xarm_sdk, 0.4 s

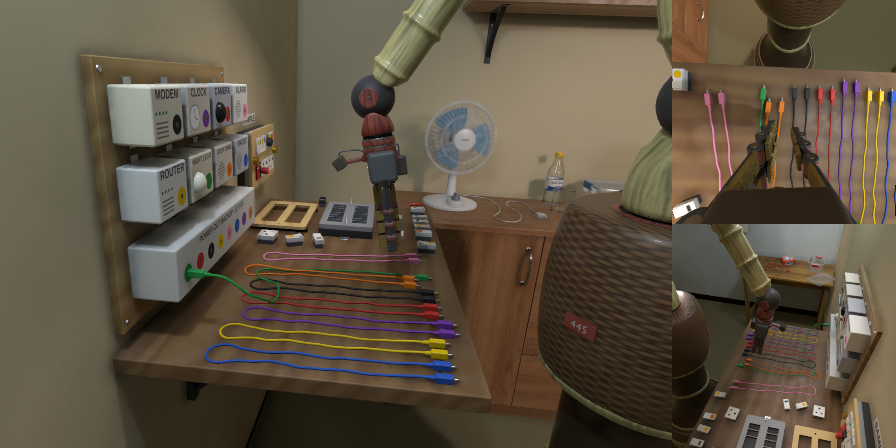R 423 -279 104, -15 14 -98, 42 91 7, 22. Base. Camera 859 451 405, -38 -87 -31, -92 38 4
arm.set_servo_cartesian([422.7, -279.2, 104.0, 176.1, -11.2, 156.1])
arm.set_gripper_position(140)
base.move(0.0, 0.0, 0.0)

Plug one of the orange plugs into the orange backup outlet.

arm.set_servo_cartesian([381.7, -297.9, 63.7, 176.2, -11.4, 147.5])
base.move(0.1, -0.1, 0.0)
